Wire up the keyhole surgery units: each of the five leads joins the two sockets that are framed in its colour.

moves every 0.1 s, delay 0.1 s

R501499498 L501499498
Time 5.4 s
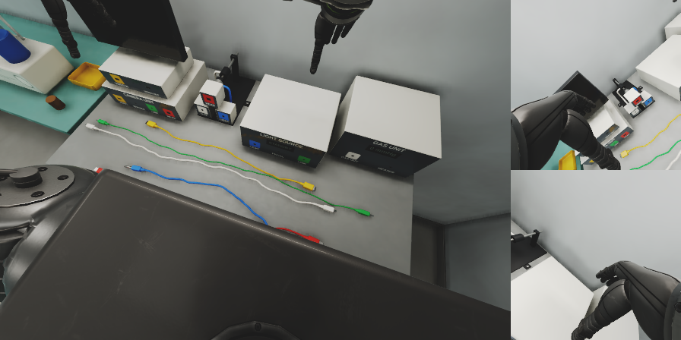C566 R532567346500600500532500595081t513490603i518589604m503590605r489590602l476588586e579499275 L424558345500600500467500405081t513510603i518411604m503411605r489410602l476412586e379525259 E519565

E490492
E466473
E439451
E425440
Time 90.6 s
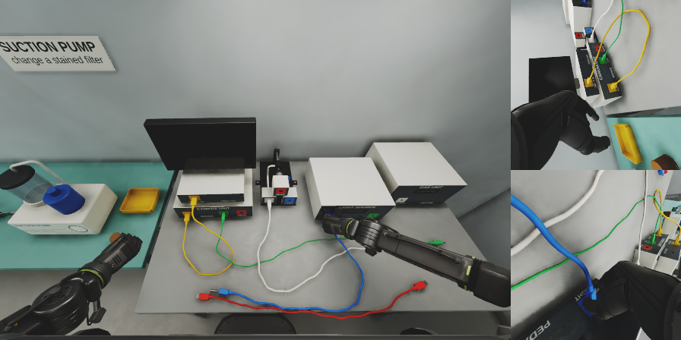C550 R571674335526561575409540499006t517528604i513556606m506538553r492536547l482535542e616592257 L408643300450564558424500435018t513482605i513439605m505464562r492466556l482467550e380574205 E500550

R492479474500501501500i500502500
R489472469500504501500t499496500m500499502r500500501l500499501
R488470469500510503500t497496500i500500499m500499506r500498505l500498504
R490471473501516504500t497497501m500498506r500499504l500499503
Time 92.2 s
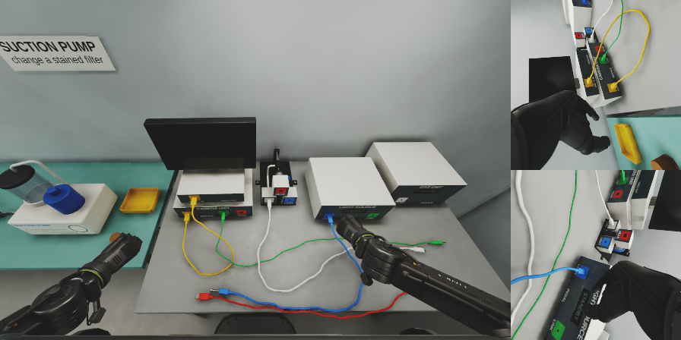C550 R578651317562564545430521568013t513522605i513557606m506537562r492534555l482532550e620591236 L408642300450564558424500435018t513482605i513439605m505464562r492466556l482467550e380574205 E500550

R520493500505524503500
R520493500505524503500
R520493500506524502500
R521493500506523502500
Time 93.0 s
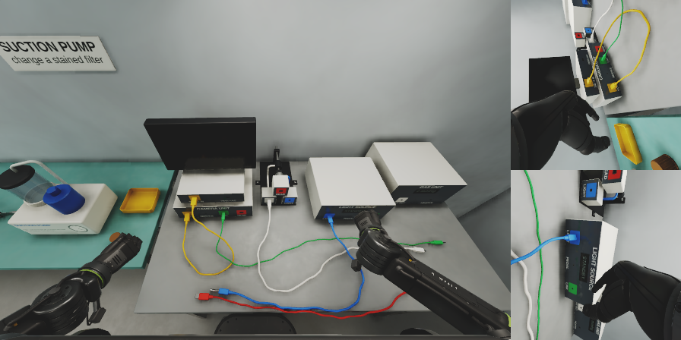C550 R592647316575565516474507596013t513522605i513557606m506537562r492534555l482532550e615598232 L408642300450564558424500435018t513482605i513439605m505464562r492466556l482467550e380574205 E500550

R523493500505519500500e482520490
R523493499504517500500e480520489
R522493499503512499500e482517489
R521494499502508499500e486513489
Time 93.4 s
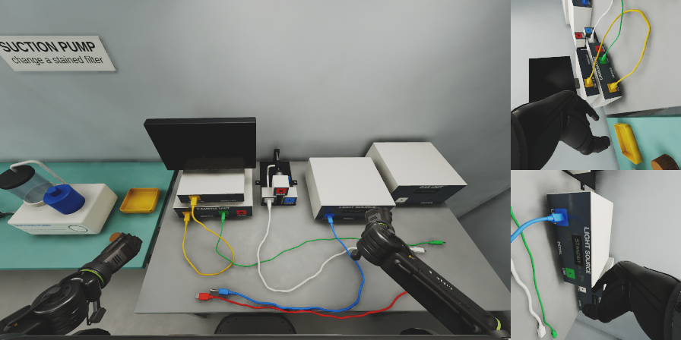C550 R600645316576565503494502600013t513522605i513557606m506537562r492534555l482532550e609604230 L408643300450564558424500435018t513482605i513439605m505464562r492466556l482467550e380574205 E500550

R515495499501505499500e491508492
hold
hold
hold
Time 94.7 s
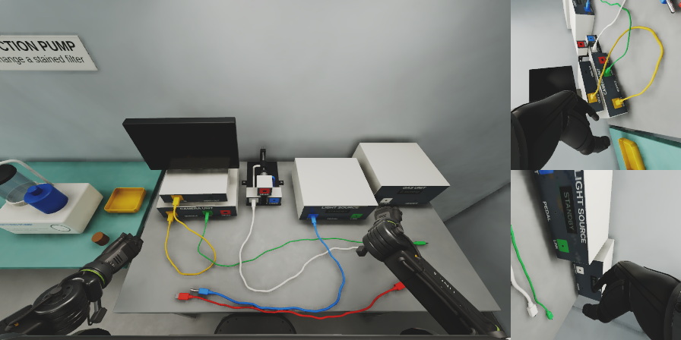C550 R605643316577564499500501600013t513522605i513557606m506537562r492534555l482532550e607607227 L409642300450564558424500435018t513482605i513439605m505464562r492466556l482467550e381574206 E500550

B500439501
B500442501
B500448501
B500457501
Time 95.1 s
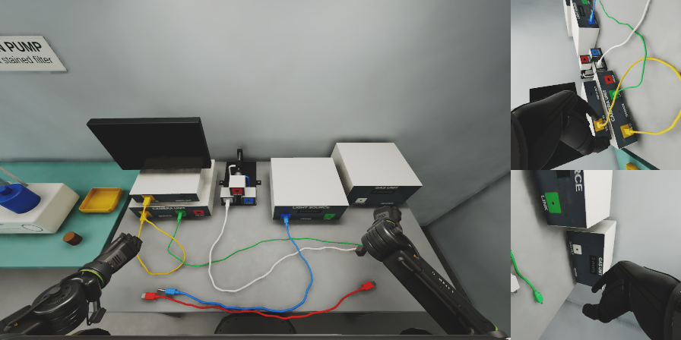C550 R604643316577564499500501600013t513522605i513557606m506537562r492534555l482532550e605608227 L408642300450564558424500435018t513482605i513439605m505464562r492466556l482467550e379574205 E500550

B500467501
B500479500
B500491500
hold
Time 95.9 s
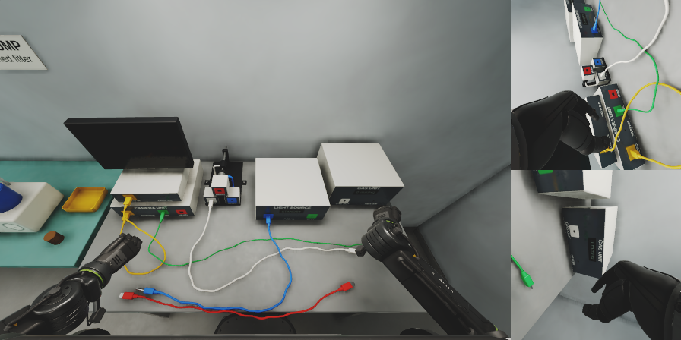C550 R605643316577564499500501600013t513522605i513557606m506537562r492534555l482532550e607608227 L409643300450564558424500435018t513482605i513439605m505464562r492466556l482467550e381574205 E500550

hold
hold
hold
R502508497e494505493 L498505492500496500500t500499500i500501500
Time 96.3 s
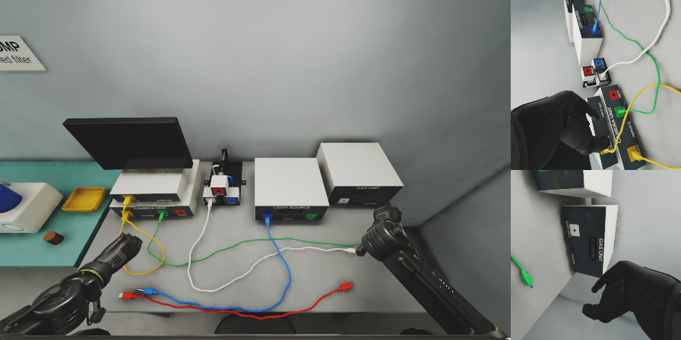C550 R604643316577564499500501600013t513522605i513557606m506537562r492534555l482532550e605608227 L408642300450564558424500435018t513482605i513439605m505464562r492466556l482467550e380574205 E500550

R506517495e488508487 L497511485500492500500t500494499i500504499
R510530492e486509484 L497516478500487500500t500499500i500501500
R511539491 L496518474500483500500t500501500
R506545493501499500500 L496520473500480500500
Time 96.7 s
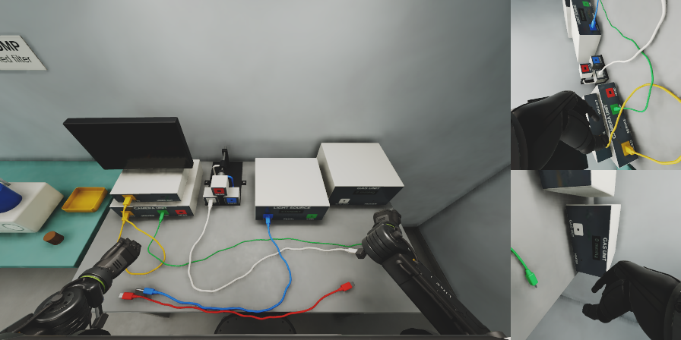C550 R606648315577564499500501600013t513522605i513557606m506537562r492534555l482532550e603610224 L407645296446564555429500430014t513479604i513441605m505464562r492466556l482467550e383577201 E500550

R501546498 L496521474500477500500
R495543503 L497521476500476500500
R492537506500499500500 L497521477500476500500
R491531507 L497522479500476500500
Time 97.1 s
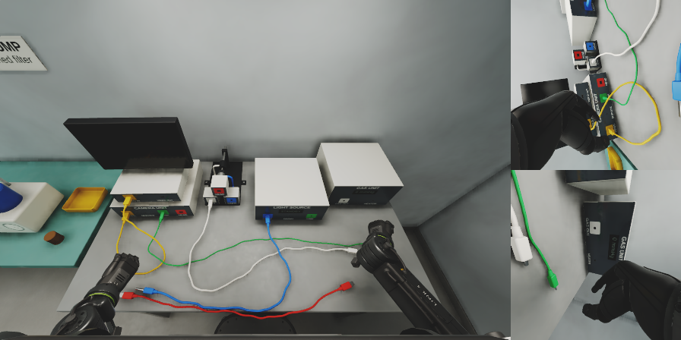C550 R607662314577564500500500600013t513522605i513557606m506537562r492534555l482532550e598613223 L405652288435564540447500415017t513481604i513440605m505464562r492466556l482467550e394586191 E500550

R492524506 L497524480500476500500e540529486
R495515504 L497525482500477500500
R497508502 L498526484500479500500
L498527487500481500500
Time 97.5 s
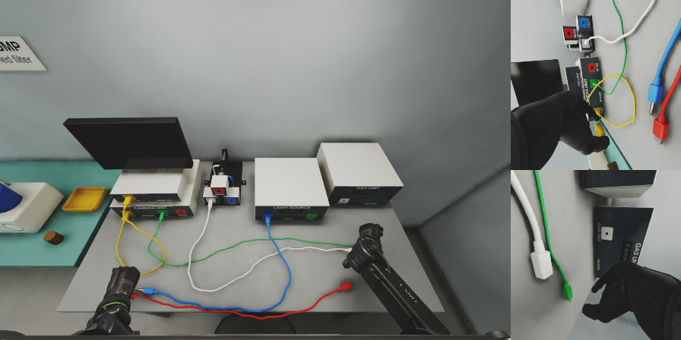C550 R605671316577564500499500600013t513522605i513557606m506537562r492534555l482532550e593617225 L404659280426564522472500404017t513481604i513440605m505464562r492466556l482467550e408596186 E500550

L498527489500484500500
L499526490500487499500
L499523491499491499500
L499516494
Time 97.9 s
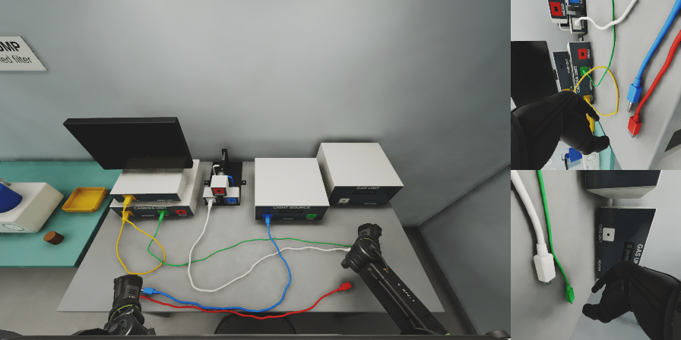C550 R604672316577564501499500600013t513522605i513557606m506537562r492534555l482532550e593617225 L403668276424564507491501400017t513481604i513440605m505464562r492466556l482467550e418603186 E500550

L499508496500497500500
L499503499500499500500
hold
L500500500
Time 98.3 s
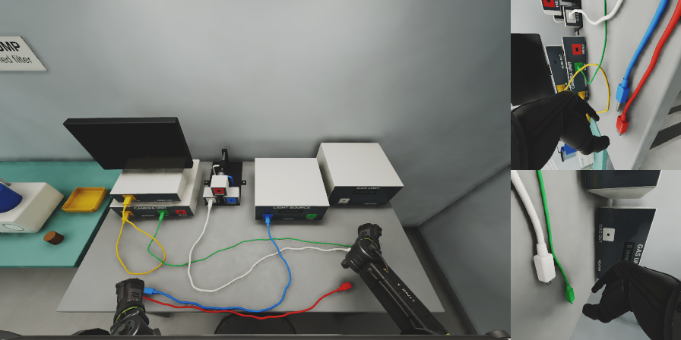C550 R604672316577564501499500600013t513522605i513557606m506537562r492534555l482532550e593617225 L403672274424564503496500400017t513481604i513440605m505464562r492466556l482467550e422605186 E500550

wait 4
R499500501
hold
hold
hold
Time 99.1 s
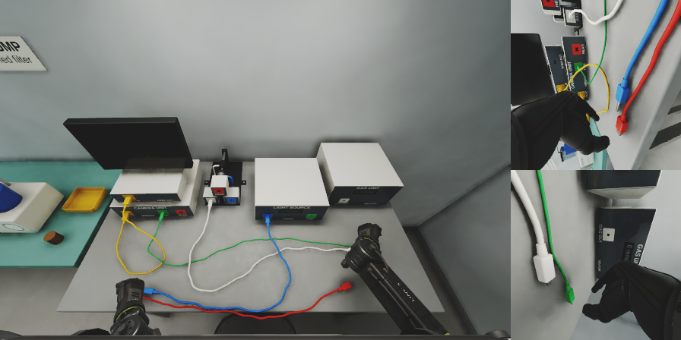C550 R604672317577564501499500600013t513522605i513557606m506537562r492534555l482532550e592618226 L403672274424564503496500400017t513481604i513440605m505464562r492466556l482467550e422605186 E500550

R504507500
R508515500500501500500
R510523500
R508525500500502500500
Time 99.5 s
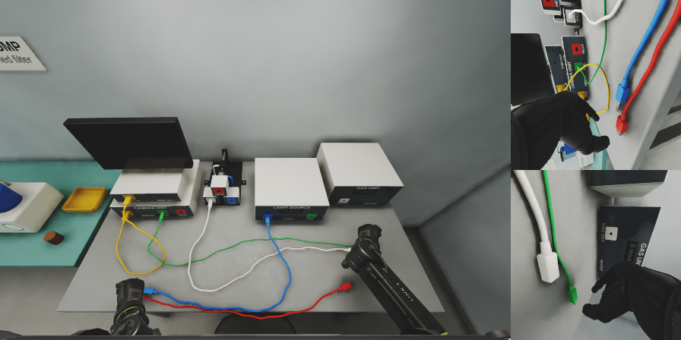C550 R606675317577564500500500600013t513522605i513557606m506537562r492534555l482532550e592618226 L403672274424564503496500400017t513481604i513440605m505464562r492466556l482467550e422605186 E500550

R505523500
R502519500t500504500i500496500
R501513500t500506500i500493500
R500508500t500506500i500493500
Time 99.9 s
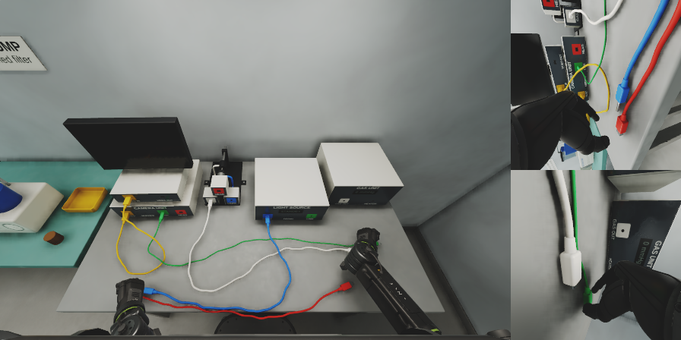C550 R607682317577564499501500600010t513524605i513555606m506537562r492534555l482532550e590620228 L403672274424564503496500400017t513481604i513440605m505464562r492466556l482467550e422605186 E500550

Rt500505500i501493500
Rt500505500i501493500
Rt500505499i501493498
Rt501513495i502485494m500500498r500500498l500501499
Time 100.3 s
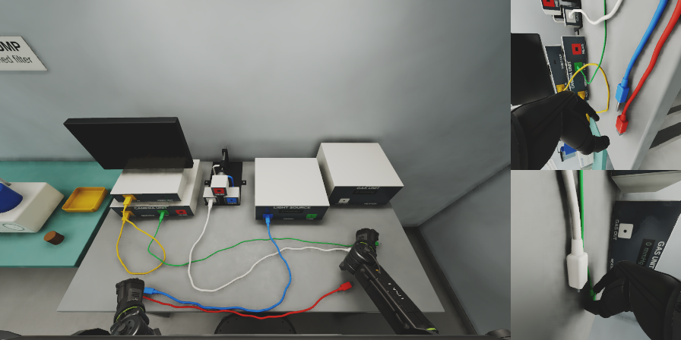C550 R608683317577564499501500600003t512527605i513550607m506537562r492534555l482532550e589620229 L403672274424565503496500400017t513481604i513440605m505464562r492466556l482467550e422605186 E500550

Rt502521491i504478489m500500497l501500498
Rt503522490i505476488r500500497l501500498
Rt503522491m500500497l501500498
Ri505475488r500500498l501500498
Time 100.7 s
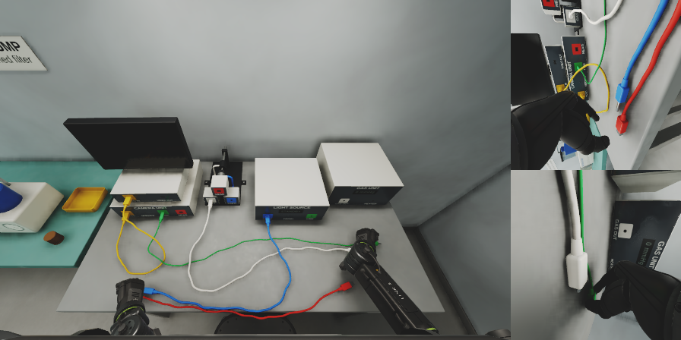C550 R608683317577564499501500600001t512530604i513549606m506537559r492534553l483533548e589620229 L403672274424565503496500400017t513481604i513440605m505464562r492466556l482467550e422605186 E500550

Rm500500497r500500498l500500498
Rr500500498l500500498
R499497499
R497489499m500500498r500500498l500501498e507496497
R495478499499497500500
R493466499498493500500t502516495i503482493m500500498r500501498
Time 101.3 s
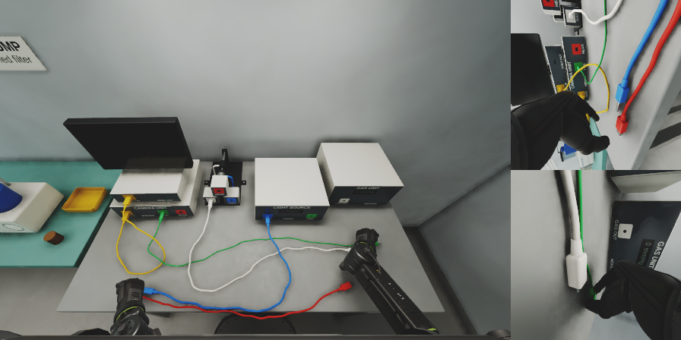C550 R607682317577564499501500600001t512529604i513549606m506537556r492533550l482533545e589620228 L403672274424564503496500400017t513481604i513440605m505464562r492466556l482467550e422605186 E500550

R491460499497488500500t502510497i502487496m500500498l500501499
R490457498495483500500t502512496i503486495m500501498
R488460498494480499500t502515495i503484494r499501499
R484464498493477499500t502517494i503482492
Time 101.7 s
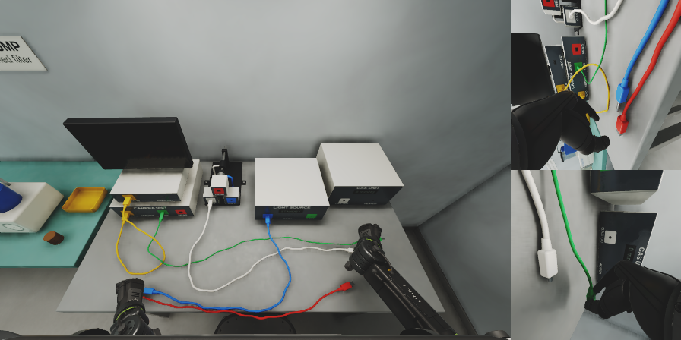C550 R605671317576564506490503599002t513528605i514549606m506538553r492534548l482534543e597615225 L403672274424564503496500400017t513481604i513440605m505464562r492466556l482467550e422605186 E500550

R480471498494477498500t502519493i502480491r500501499l500501500
R476478498494476498500t503521492i503478490r500501500
R473486498494477497500t503523490i503476488
R472493497493476497500r500501500
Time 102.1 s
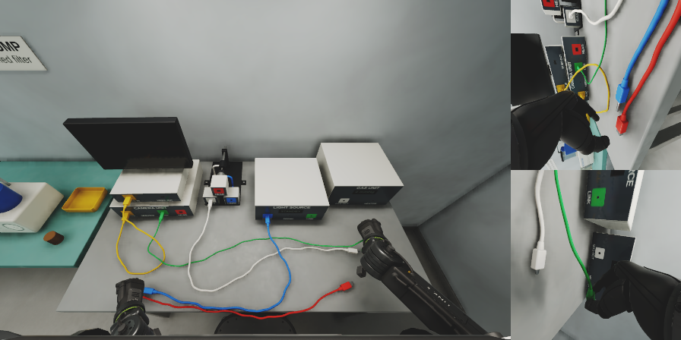C550 R599660316574564521465510593002t512529605i515548606m506538552r492535547l482535543e607605223 L403672274424564503496500400017t513481604i513440605m505464562r492466556l482467550e421605186 E500550

R471499497494477497500i504477489
R472503498494476497500t504523491
R472505498495477496500
R473507498495476496500
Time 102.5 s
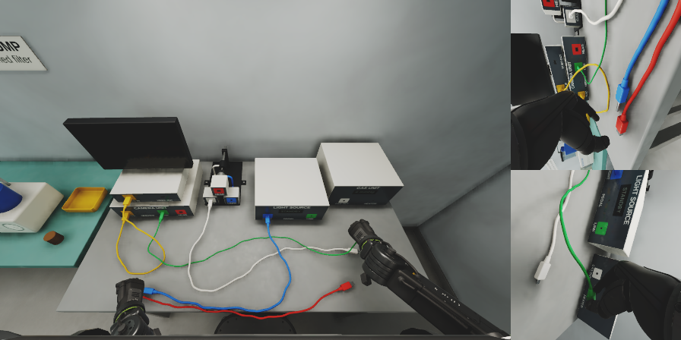C550 R589659316569563535443518580002t512529604i513548606m506538552r492536547l482535543e612600225 L403672274424564503496500400017t513481604i513440605m505464562r492466556l482467550e421605186 E500550

R473508498495477495500t504520492i504480491
R474508498495476495500t504522491i505478490
R473509498495477495500t504523490i505477489
R473508498496476495500t503523490
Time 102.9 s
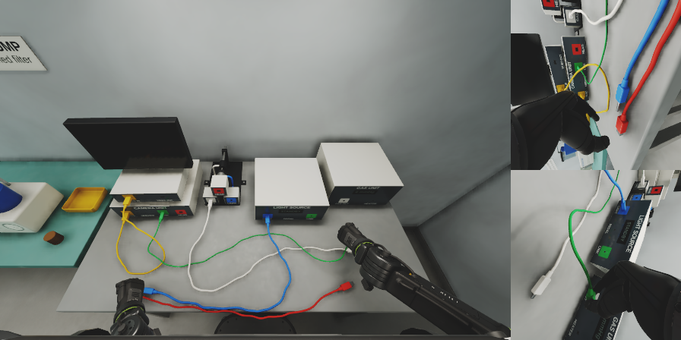C550 R580661316562561549425526561002t513529605i513548606m506538552r492536547l482535543e614598229 L403672274424564503496500400017t513481604i513440605m505464562r492466556l482467550e421605186 E500550

R472509498496477495500
R471509498497476494500
R470510498497476494500
R469510499498476494500
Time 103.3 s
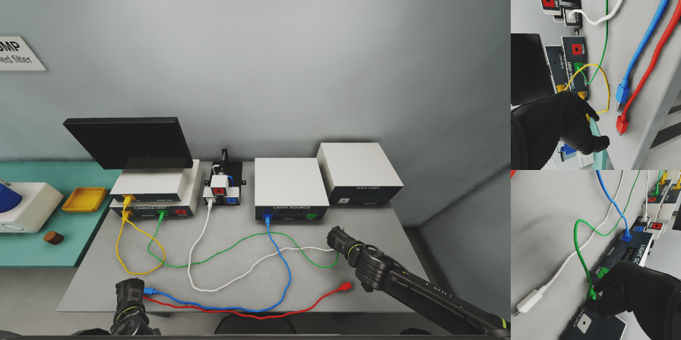C550 R571664316551560561414533539002t514529605i513548606m506538552r492536547l482535543e615597233 L403672274424564503496500400017t513481604i513440605m505464562r492466556l482467550e421605186 E500550

R469511500498478494500
R468512501498479494500
R471514505499481495500
R475516510499483496500
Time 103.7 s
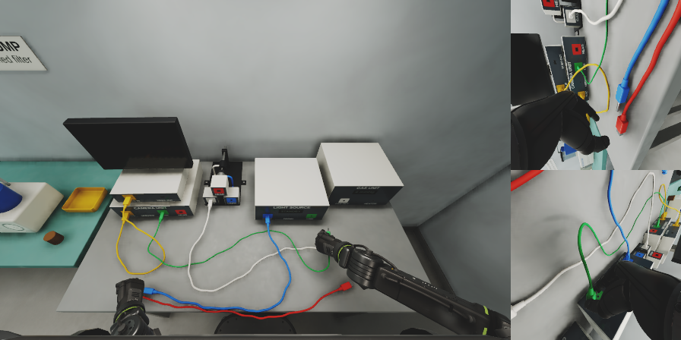C550 R561668316538558572410540515002t514529604i513548606m506538552r492536547l482535543e614599239 L403672274424564503496500400017t513481604i513440605m505464562r492466556l482467550e421605186 E500550

R482517514499487497500
R490516517
R496513514
R499507509
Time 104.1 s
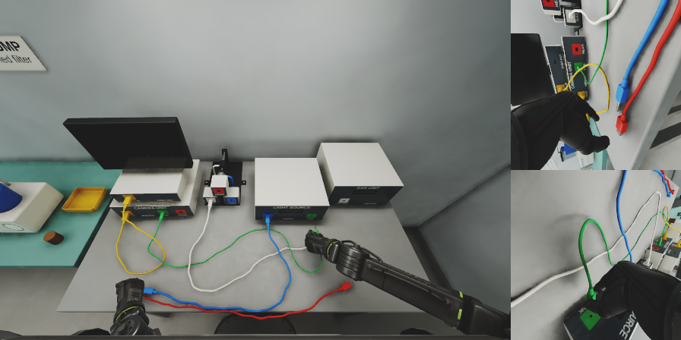C550 R554673320529557577410544500002t514529604i513548606m506538552r492536547l482535543e611602245 L403672274424564503496500400017t513481604i513440605m505464562r492466556l482467550e422605186 E500550

Rt502520493i504479491
R500500501t501513496i503486495
Rt501511497i502488496
hold
